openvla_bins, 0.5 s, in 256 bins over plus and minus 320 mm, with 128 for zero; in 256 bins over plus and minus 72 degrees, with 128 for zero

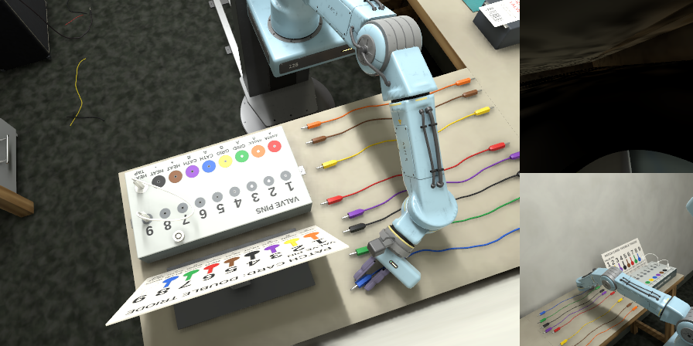R 213 217 731, -60 76 25, 67 65 -35, 18. Camera 780, -7 -42 -91

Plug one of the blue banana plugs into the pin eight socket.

128 128 128 128 128 128 0
